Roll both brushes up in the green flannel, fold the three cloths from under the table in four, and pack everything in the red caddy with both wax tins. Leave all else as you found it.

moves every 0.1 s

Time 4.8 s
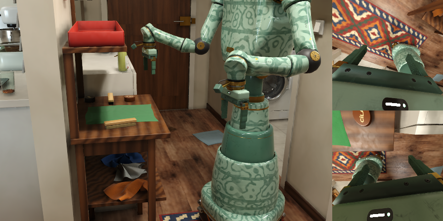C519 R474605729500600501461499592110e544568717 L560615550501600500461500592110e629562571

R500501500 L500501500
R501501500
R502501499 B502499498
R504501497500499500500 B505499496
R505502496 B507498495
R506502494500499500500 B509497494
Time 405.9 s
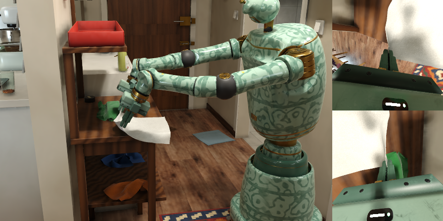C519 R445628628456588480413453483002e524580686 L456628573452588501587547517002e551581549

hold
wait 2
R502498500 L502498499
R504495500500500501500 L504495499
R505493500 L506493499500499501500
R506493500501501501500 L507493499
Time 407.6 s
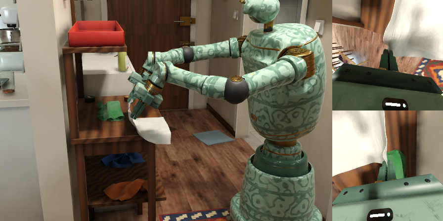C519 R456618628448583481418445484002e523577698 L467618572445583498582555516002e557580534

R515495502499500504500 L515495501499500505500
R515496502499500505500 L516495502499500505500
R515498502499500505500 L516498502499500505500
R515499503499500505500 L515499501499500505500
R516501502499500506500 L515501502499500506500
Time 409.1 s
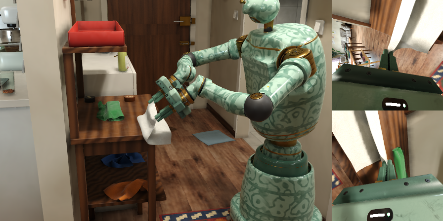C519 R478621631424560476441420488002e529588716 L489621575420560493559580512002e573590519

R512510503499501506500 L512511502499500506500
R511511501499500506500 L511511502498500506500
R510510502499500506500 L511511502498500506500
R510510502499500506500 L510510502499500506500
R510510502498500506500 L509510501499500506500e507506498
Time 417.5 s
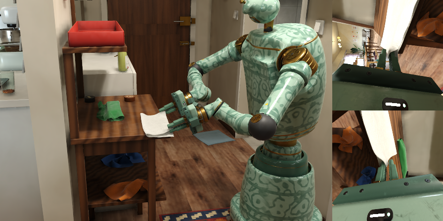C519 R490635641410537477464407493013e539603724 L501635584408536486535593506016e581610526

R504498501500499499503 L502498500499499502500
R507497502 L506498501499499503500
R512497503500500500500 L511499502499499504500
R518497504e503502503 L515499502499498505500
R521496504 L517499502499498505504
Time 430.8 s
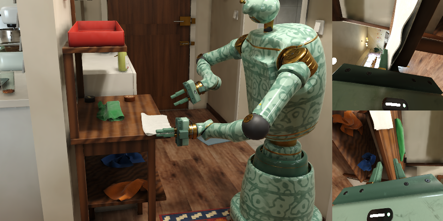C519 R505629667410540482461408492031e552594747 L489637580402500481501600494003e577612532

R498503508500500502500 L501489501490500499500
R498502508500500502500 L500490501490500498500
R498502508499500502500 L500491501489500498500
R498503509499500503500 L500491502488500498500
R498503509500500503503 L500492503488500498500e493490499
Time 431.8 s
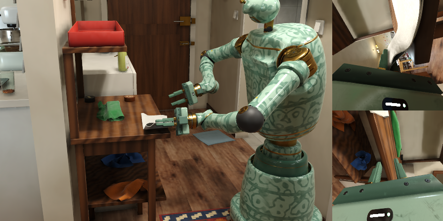C519 R503631676407531482470405494034e559590754 L488628583402500481509588453003e571605531

R498503511500500503503 L499492509485500497500
R497503510499500503500 L499493509484499497500
R497503510499500503500 L499492509484500497500e489491506
R498503510499500504500 L499492510484500497500e488489505
R498503510499500504500 L499491510483500497500
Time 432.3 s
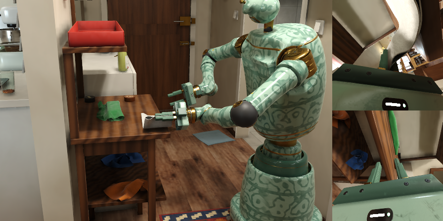C519 R501632682405525481475403495037e562589756 L488623588402500481513571430003e566601534

R498503509499500503500 L499491510483500497500
R498502509500500503503 L499490510483500497500
R498502508500500504500 L499491511482500496500
R498503507499500504503 L499492512482500496500
R498503507499500504500 L498493512482500497500
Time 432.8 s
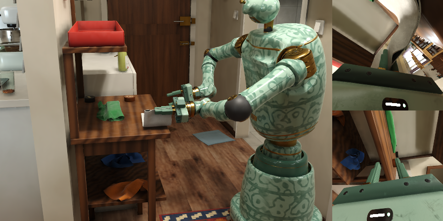C519 R500633686404518481482402496041e564588758 L487618594402500481517541410003e562597538

R499502506499500504500 L498493512482499497500e489489511
R499501505499501504500 L499494513482500497500
R499501504499501504500 L499495513482500497500
R499501502499500504500 L498496512481500496500
R500501501499500504503 L498496513481500496500
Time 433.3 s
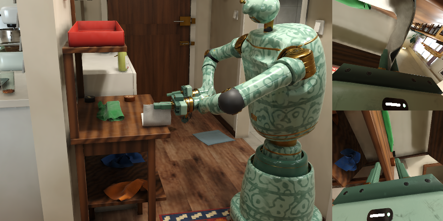C519 R499633688402511481490401498043e565589758 L485615601402500481519508402003e557593544

R501501501 L498497514481500496500
R501501500500500501500 L499497515482500497500
L499498514482500497500e491490516
L498499514482500496500e491489516
L498499515482500496500e492490517
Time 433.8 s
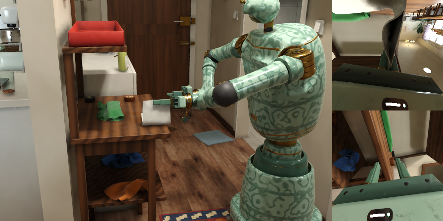C519 R499633688402509481491400498044e565590758 L484613608402500481518474405003e552588551

L498501515482500496500e493492517
L498502515482500497500e493493517
L498503515482500497500e494494518
L499504515482500496500e495494518
L499504515482500496500e495493518
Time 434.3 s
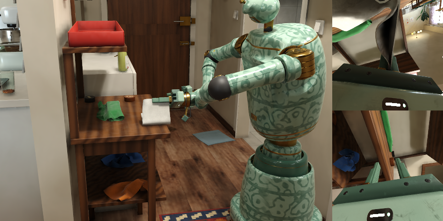C519 R499633688402509481491400498044e565590758 L483614616402500481516444419003e549585561

L499506515483500497500e496495519
L498506514483500497500
L498506514483500497500
L498506514484500496500
L498508514485500496500
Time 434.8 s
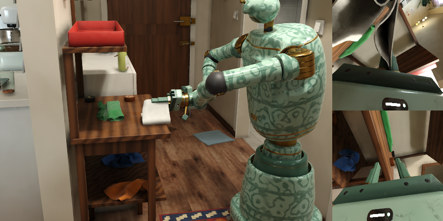C519 R499634688402509481491400498044e565590758 L482617623402500481512421440003e548583570

L499509513485500497500
L499510513485500497500
L499510512485500497500
L499511512486500497500e502508513
L499512511487500497500e504513510
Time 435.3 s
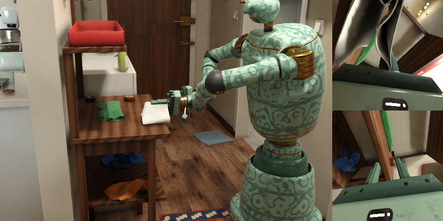C519 R499634688402509481491400498044e565590758 L481622630402500481508407463003e548584579

L498512510487500497500e505513509
L499511510487500498500e505512509
L499512510488500498500e505513509
L499512509489500498500e505512508
L499512508490500498500e506511507
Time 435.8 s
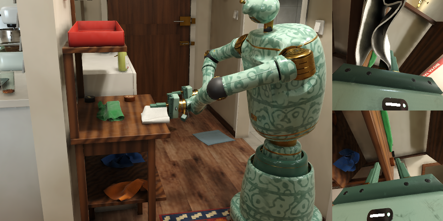C519 R499634688402509481491400498044e565590758 L480627634402499481504402482003e551592585

L500512508490501498500e506511507
L500511507491501498500e505509507
L500510505492500498500e504507507
L500507503495500499500
hold
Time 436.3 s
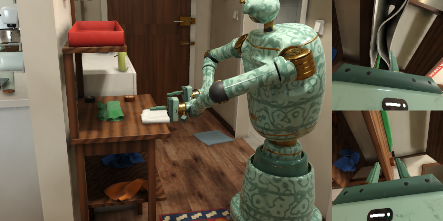C519 R499634688402509481491400498044e565590758 L480632638402499481501400497003e553597589

L500501500
hold
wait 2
R500501501 L500501500500500500505e501504498
L500502500
L500503500500500500507
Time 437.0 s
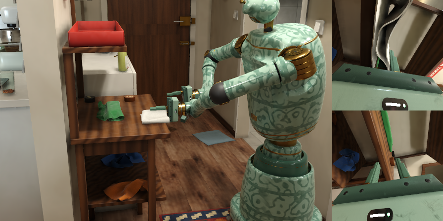C519 R499634689402509481491400498044e565590758 L479633638402500481501400497011e554598588

hold
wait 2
L500501501
L500501504
L500501506500500499503e502503505
L499500508e503504506
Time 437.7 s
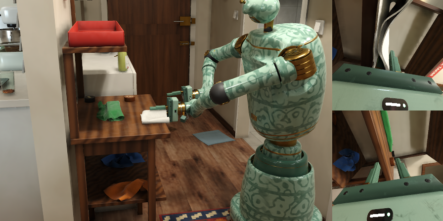C519 R499634689402509481491400498044e565590758 L479633639402500481501400497014e555598590

L499500510e504504508
L499501511e505504511
L499500510501500501500e505504510
L500499506503500501500
L503497503505500501504
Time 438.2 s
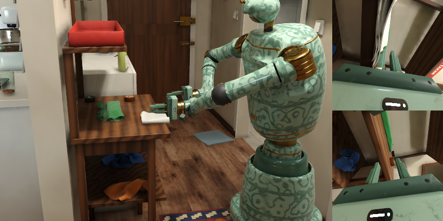C519 R499634689402509481491400498044e565590758 L479633644402500481501400495013e557601594

R500500500 L506492501508500502500
L510487500510500502500
L512484500511500502500
L513483499512500502504
L514487499513499502500
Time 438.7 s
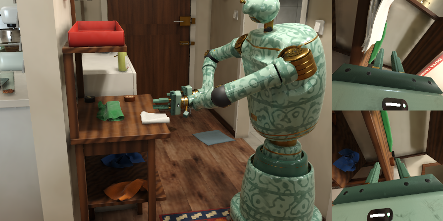C519 R499633689402509481491400498044e565590758 L484626644402501481504403477021e556601589

L513491497514498502500
L512494495516497501500
L512496493518497500500
L513496491519497500500
L514497488519497500504
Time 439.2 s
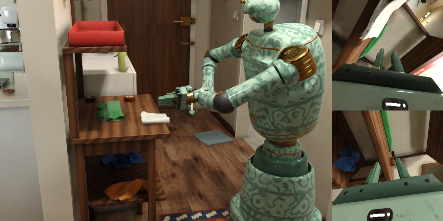C519 R499633689402509481491400498044e565590758 L490622641403506478506414450021e558607584

L514497486519496500500
R501501499500500501500 L514497484518496500505
R501501497 L515497482518496500500
R501502494499500501500e494503496 L515497480519496500500e509513482
R502502492 L515498479520496500500
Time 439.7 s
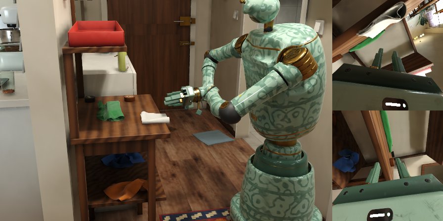C519 R499634688402508481492400499044e564590757 L498620633404515476509436424026e563614575

R502502490500501502500 L515498479519496500503
R502502489 L515498478519497500500
R502503487500500501503 L514499477519497500500
R503503486 L514500477519496499500
R503503485500500501500 L513500478519496499503
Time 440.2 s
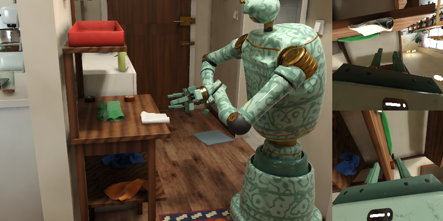C519 R500635681402506481494400499047e561595753 L505619621406525477513466407029e570622565

R503503485 L513499478519496500500
R502503484500500501500 L512500478519496500500
R502503485 L511500480519496500500
R503503485499500501500 L509500481519496499503
R503503485e493509489 L508501482518494499500
